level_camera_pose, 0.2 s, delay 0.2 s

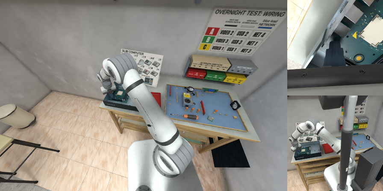R -282 652 543, 0 100 0, 89 0 46, 0. Base. Camera 1536, 0 76 65, 100 0 0
R430663386500600500589500546000 B500500500

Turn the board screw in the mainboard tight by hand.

R430664386501600500588499452000
